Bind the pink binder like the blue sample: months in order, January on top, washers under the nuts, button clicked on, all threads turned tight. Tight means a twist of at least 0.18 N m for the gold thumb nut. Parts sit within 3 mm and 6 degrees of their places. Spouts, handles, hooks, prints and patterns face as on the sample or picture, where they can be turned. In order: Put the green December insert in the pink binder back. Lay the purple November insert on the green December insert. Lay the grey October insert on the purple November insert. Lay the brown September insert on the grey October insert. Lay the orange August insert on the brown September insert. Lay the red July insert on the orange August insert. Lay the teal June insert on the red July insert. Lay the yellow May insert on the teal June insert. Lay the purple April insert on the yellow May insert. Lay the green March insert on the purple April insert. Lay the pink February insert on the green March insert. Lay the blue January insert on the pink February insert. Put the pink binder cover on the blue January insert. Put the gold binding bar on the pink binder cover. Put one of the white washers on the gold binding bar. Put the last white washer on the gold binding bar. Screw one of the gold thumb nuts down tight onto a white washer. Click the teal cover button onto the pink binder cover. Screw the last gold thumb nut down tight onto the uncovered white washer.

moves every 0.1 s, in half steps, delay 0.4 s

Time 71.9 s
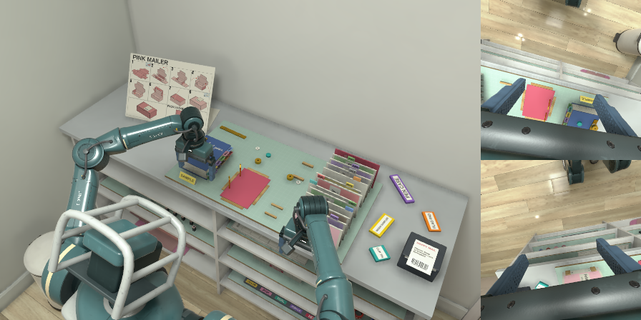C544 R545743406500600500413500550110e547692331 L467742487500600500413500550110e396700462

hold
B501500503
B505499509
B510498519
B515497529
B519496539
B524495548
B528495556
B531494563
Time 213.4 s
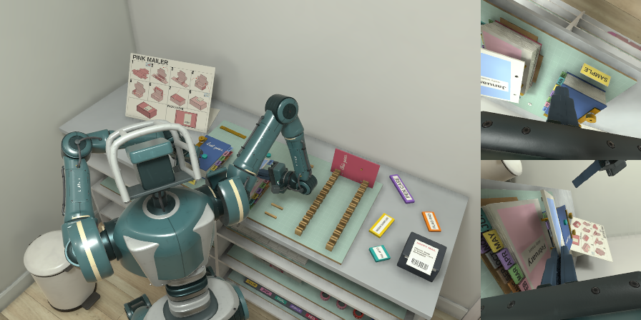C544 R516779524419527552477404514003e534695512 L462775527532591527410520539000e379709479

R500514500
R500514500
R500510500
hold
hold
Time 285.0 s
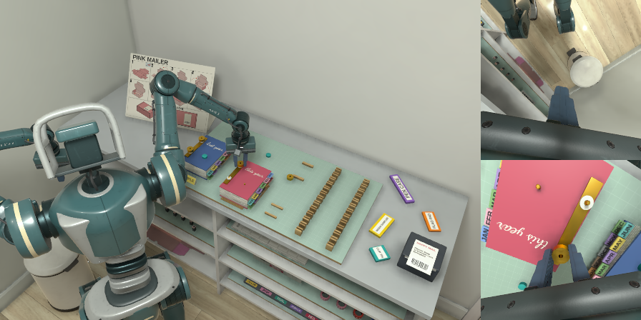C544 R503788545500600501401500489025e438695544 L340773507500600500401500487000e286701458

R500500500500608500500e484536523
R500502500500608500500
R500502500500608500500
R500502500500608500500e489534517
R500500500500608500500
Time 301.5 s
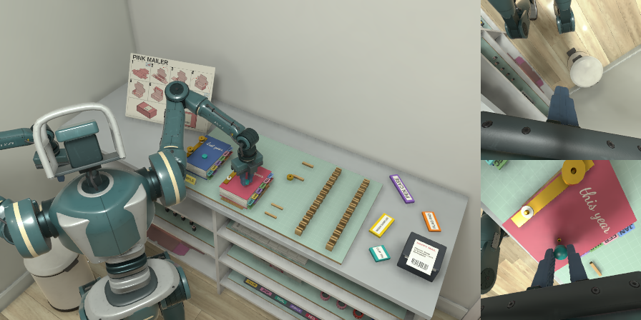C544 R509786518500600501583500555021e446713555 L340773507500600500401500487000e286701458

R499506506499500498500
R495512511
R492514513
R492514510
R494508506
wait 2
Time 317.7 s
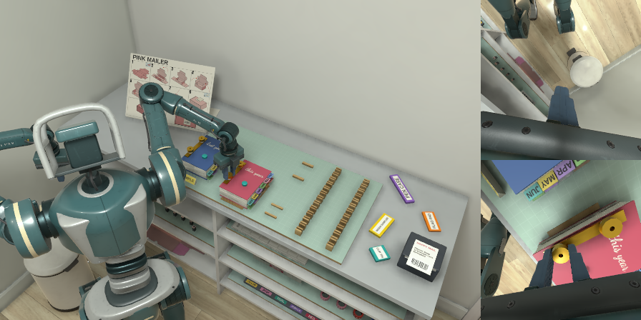C544 R492787528501600500587499549025e423715552 L340773507500600500401500487000e286701458

R502500499500610500500
R502500499499608498500
R502500499499608498500
R502500499500600500500
R502500499499564498500
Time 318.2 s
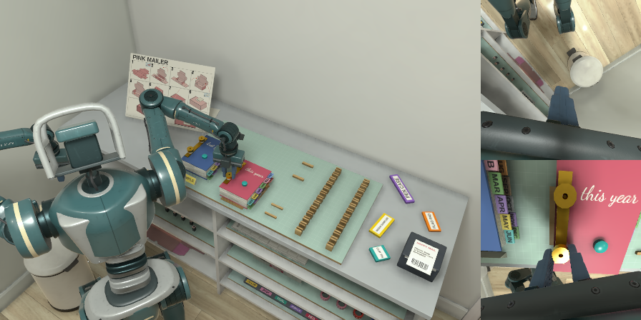C544 R492787528501600500589500454025e422722555 L340773507500600500401500487000e286701458

R500500500499526498500
hold
hold
R502500499499498498511
hold
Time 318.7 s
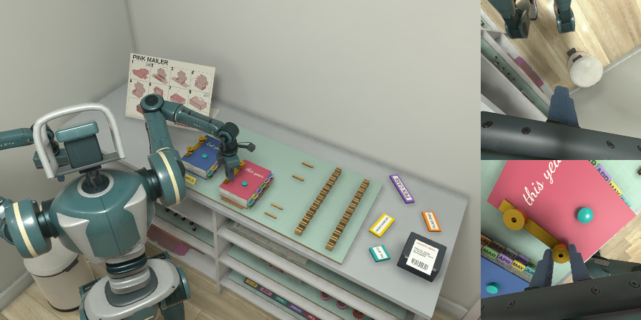C544 R492787528501600500532500405025e422728556 L340773507500600500401500487000e286701458

hold
R500500500500500500500
R500500500500494500500
R500500500500456500500
R498500501500416500500e500474493
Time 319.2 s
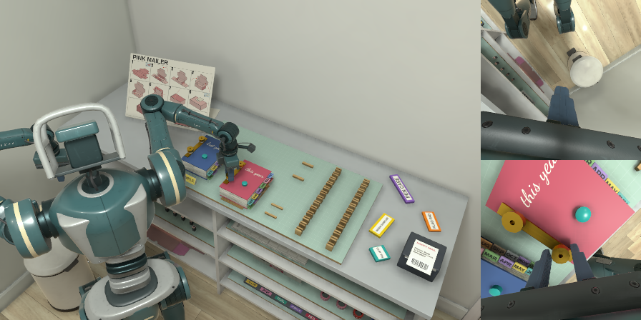C544 R492787528501600500531499405036e422728556 L340773507500600500401500487000e286701458

R498500501500396500500
R500500500500394500500
R500500500498392501500
R500500500498392501500e503468491
R500500500500392500500
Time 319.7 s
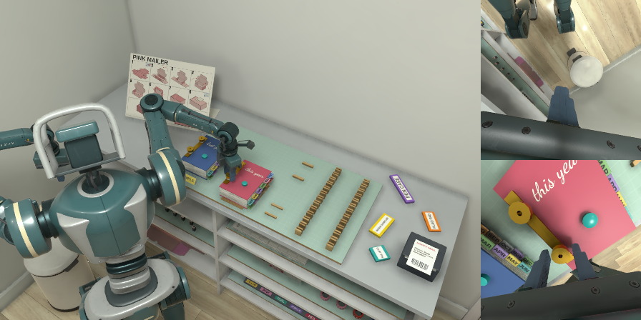C544 R492787528501600500566499425036e422724555 L340773507500600500401500487000e286701458

R500500500500392500500
R500500500500392500500
R501500502500392500500e506466487
R500500500500392500500
R500500500498392501500
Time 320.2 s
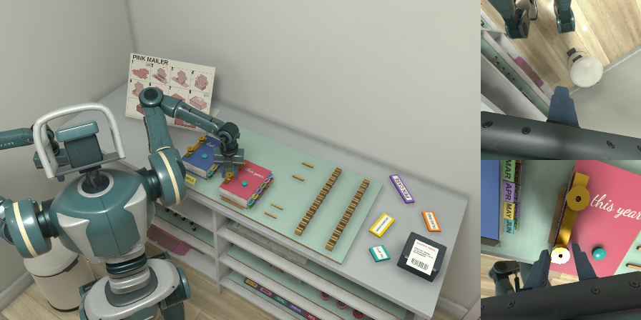C544 R492788528501600500599499512036e422717553 L340773507500600500401500487000e286701458

R500500500498392501500
R500500500500392500500e510460482
R500500500501392502500
R499500498498392501500
R500500500498392501500e512462478
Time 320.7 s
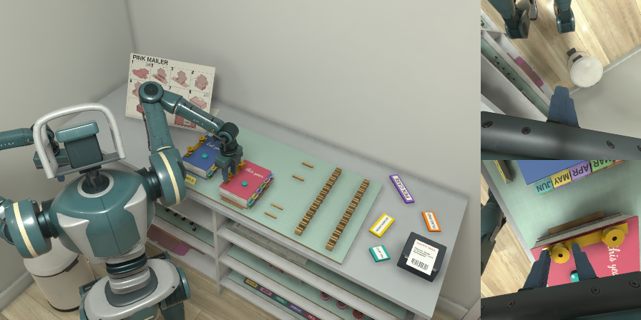C544 R492788528501600500545500589036e424708550 L340773507500600500401500487000e286701458

R498500501500392500500
R500500500500392500500
R500500500500392500500e516460470
R500498500500392500500
R500498500500392500500
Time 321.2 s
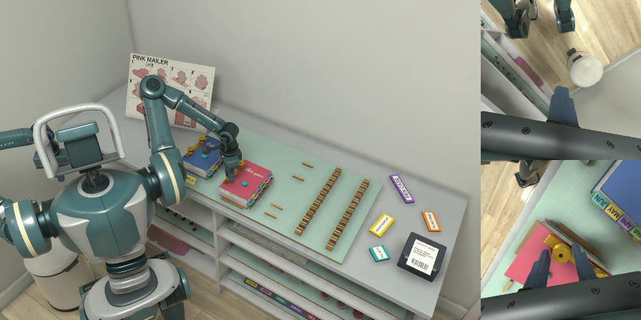C544 R492788528500600500451500587036e427698544 L340773507500600500401500487000e286701458

R500500500498392501500e525458465
R500500500498400501500
R500500500500436500500
R500500500500476500500
R500500500500496500500
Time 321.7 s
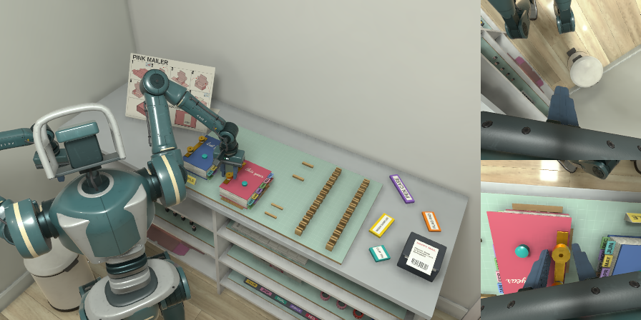C544 R492787528501600500400501507036e433687536 L340773507500600500401500487000e286701458

R500500500500500500464
hold
hold
hold
R500500500500508500500
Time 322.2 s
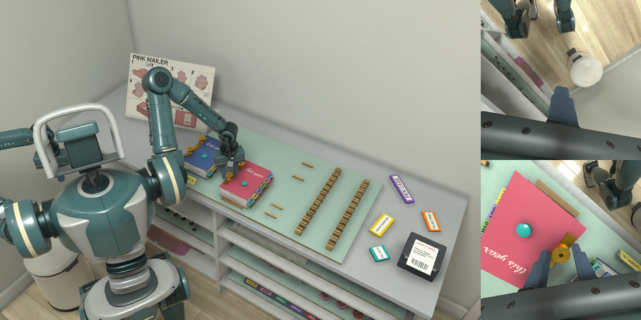C544 R492787528501600500405500469036e435684532 L340773507500600500401500487000e286701458

R500500500500544500500
R500500500500584500500
R500500500500604500500e478540536
R500500500500608500500
R500500500499608498500
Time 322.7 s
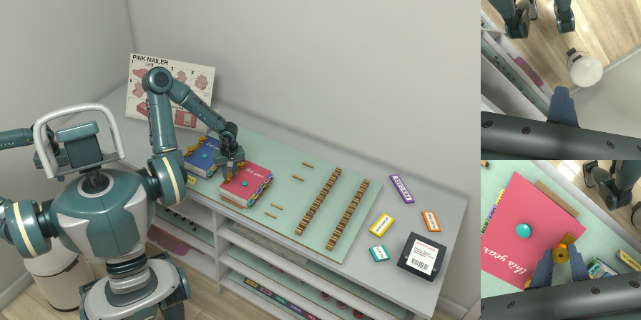C544 R492787528501600500404500470025e435684533 L340773507500600500401500487000e286701458

R500500500499608498500e481540529
R500500500499608498500
R500500500499608498500
R500500500499608498500
R502502499499608498500e487538520
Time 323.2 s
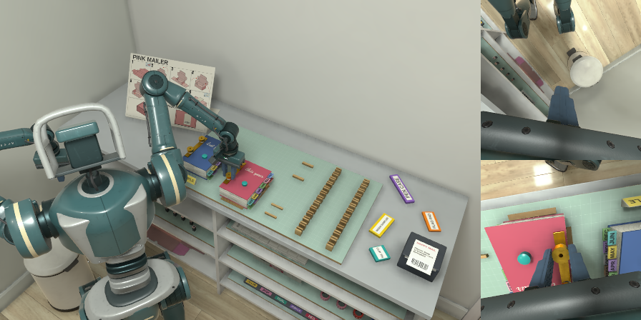C544 R492787528500600500422500563025e428696543 L340773507500600500401500487000e286701458

R502500499499608498500
R502500499499610498500
R500502500499610498500
R500502500499608498500e490534514
R502502499499608498500
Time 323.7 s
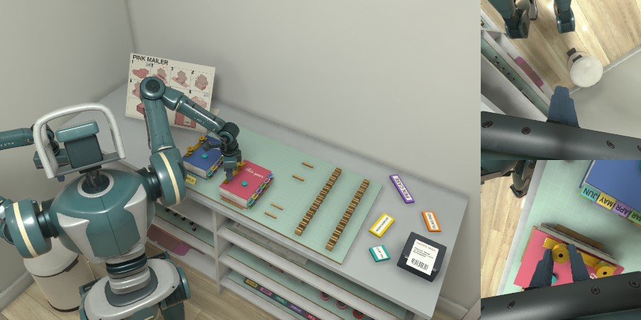C544 R492787528500600501509499600025e425706549 L340773507500600500401500487000e286701458

R502502499499608498500
R502502499499608498500
R502502499499608498500
R502502499499610498500e496528508
R502502499500610500500
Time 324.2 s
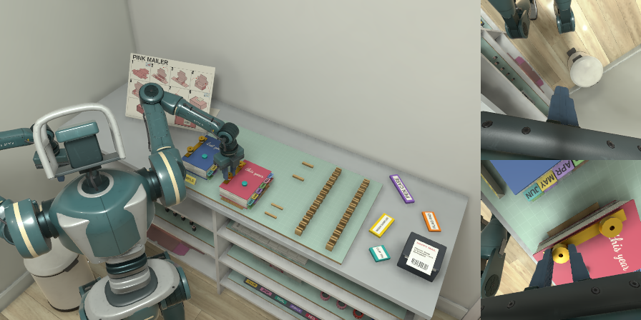C544 R492788528500600501588499548025e423716553 L340773507500600500401500487000e286701458

R502502499500608500500
R502500499500608500500
R502500499500608500500
R502502499500610500500
R502500499500610500500
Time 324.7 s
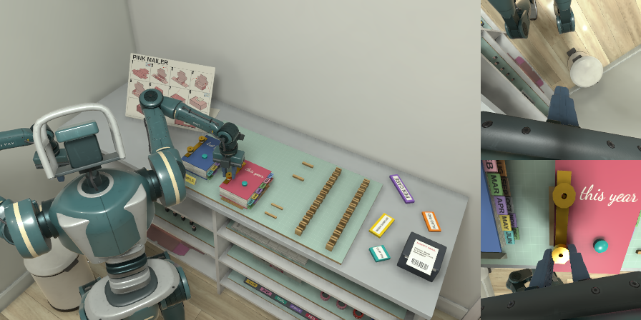C544 R492788528501600501588499453025e422723555 L340773507500600500401500487000e286701458

R502500499500602500500
R502500499500564500500
R502500499500524500500
hold
hold
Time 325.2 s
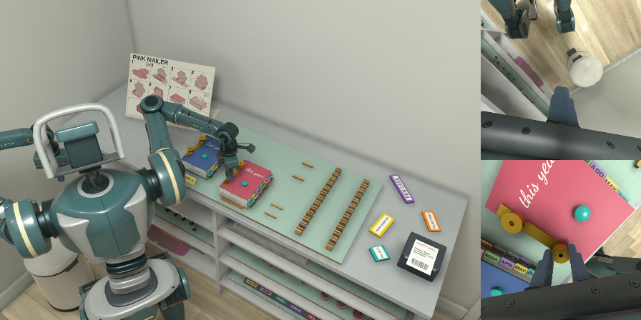C544 R492788528501600500510500400025e422731557 L340773507500600500401500487000e286701458

R502500499500500500511
Re500492500
hold
hold
R500502500500492500500
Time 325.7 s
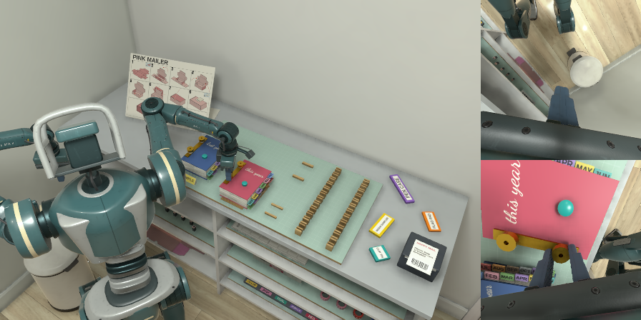C544 R492788528501600500490500400026e422732557 L340773507500600500401500487000e286701458

R500500500500456500500
R500500500500416500500
R500500500498396501500
R498500501498392501500e497470492
R500500500500392500500
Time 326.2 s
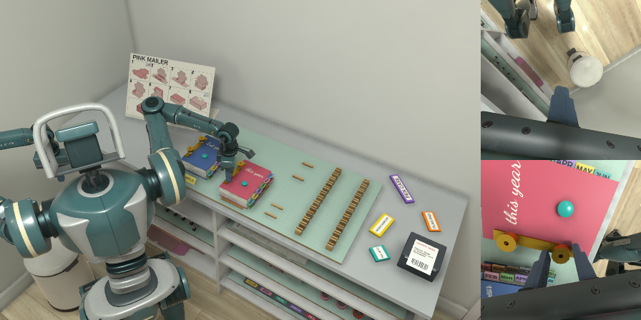C544 R492788528501600500496500400036e422730557 L340773507500600500401500487000e286701458

R500500500500392500500
R500500500500392500500
R500500500500392500500
R500500500500392500500
R500500500500392500500e503468491
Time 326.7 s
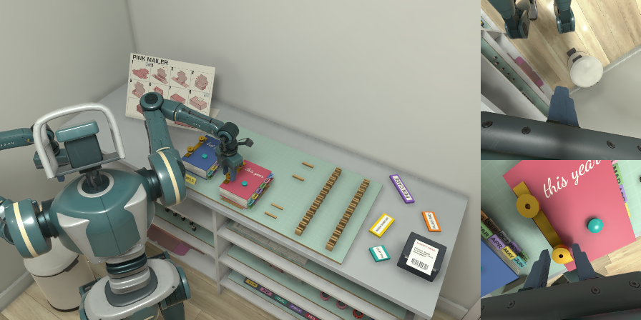C544 R492788528501600500578499437036e422723555 L340773507500600500401500487000e286701458

R498500501498392501500
R500500500498392501500
R500500500500392500500e507466486
R500500500501392502500
R500498500500392500500
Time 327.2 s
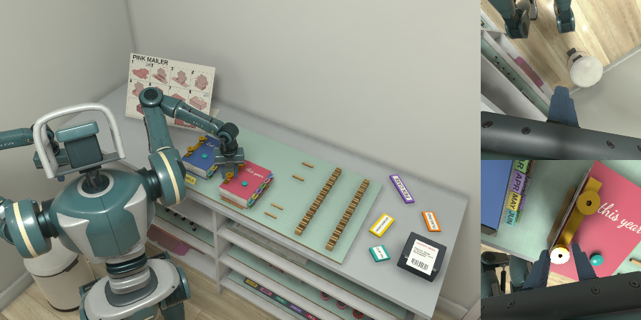C544 R492788528501600500595499530036e423716553 L340773507500600500401500487000e286700458

R500500500500392500500e508464483
R500500500498392501500
R500500500498392501500
R500500500500392500500e510462479
R500500500500392500500
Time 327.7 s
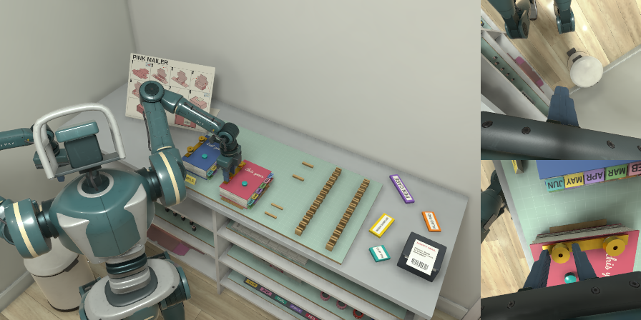C544 R493788528501600500528499596036e424707549 L340773507500600500401500487000e286701458

R500500500500392500500
R500500500500392500500e517458472
R500500500498392501500
R500500500498400501500
R500500500500436500500
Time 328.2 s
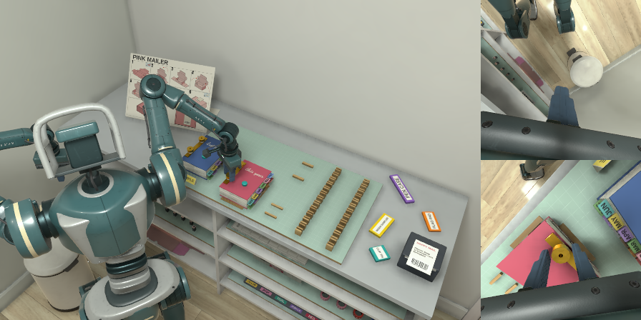C544 R493788528500600500436500577036e428697544 L340773507500600500401500487000e286701458

R500500500500474500500
R500500500500496500500
R500500500500500500464
hold
hold
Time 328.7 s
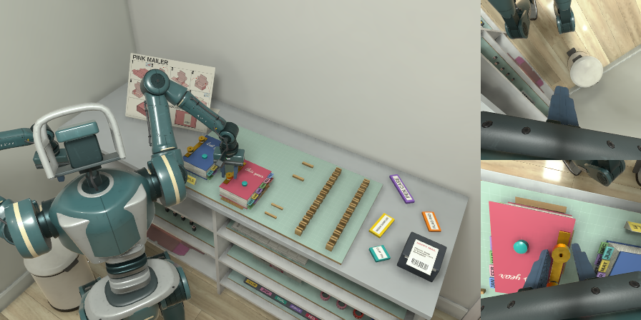C544 R492788528500600500400500510036e431690538 L340773507500600500401500487000e286701458

hold
R501500502500508500500
R501500502500546500500e492512510
R501500502500584500500
R501500502499604498500
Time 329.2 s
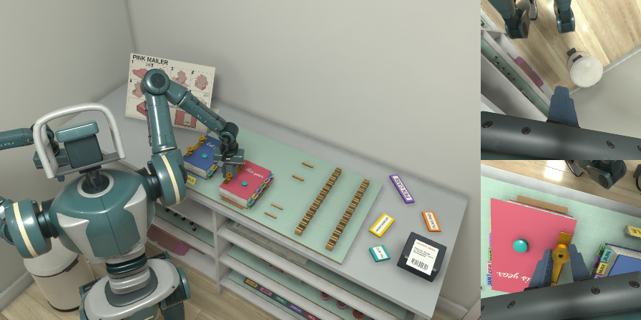C544 R492788528500600500400500509025e431690538 L340773507500600500401500487000e286701458

R501500502499608498500
R501500502501610497500e485538524
R502500499501608497500
R502500499501608497500
R503500501499608498500
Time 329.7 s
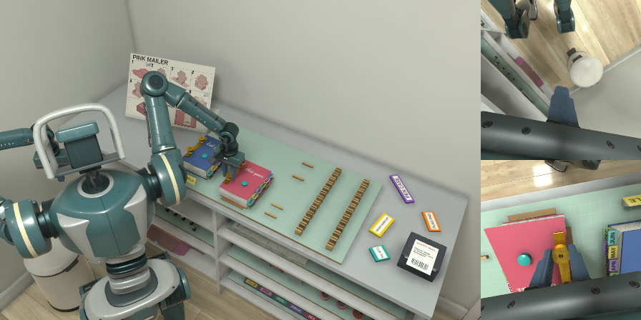C544 R492788528500600500423500564025e428698544 L340773507500600500401500487000e286701458

R503500501499610498500
R503500501499608498500e491534515
R502500499499608498500
R502500499499608498500
R502500499499610498500
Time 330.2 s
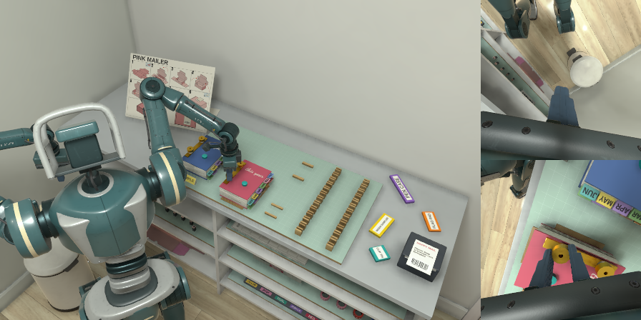C544 R492788528500600500510500599025e425708550 L340773507500600500401500486000e286701458

R502500499499610498500
R502500499499608498500e494530509
R502500499499608498500
R502500499499608498500
R502500499499608498500
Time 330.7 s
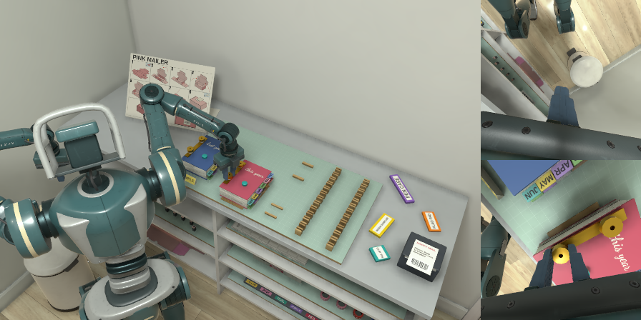C544 R492788528500600501589499546025e423717553 L340773507500600500401500487000e286701458

R502500499499608498500
R502500499499610498500e501524504
R502500499500610500500
R502500499500608500500
R502500499500608500500
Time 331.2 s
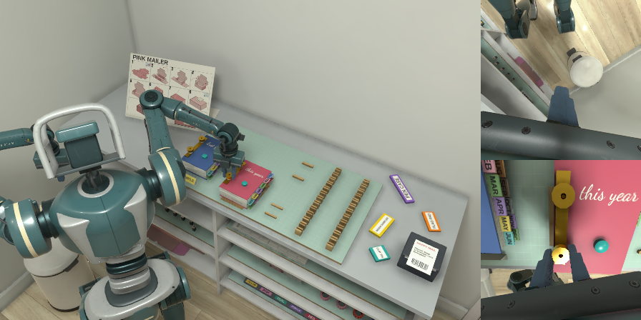C544 R492788528501600501588500452025e422724555 L340773507500600500401500487000e286701458

R502500499500602500500
R502500499500566500500
hold
hold
hold
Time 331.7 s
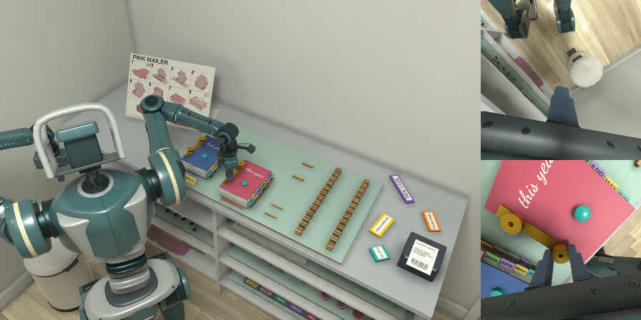C544 R492788528501600500509500400025e422731557 L340773507500600500401500487000e286701458

R500500500500500500511
hold
R500500500
hold
R500500500498476501500
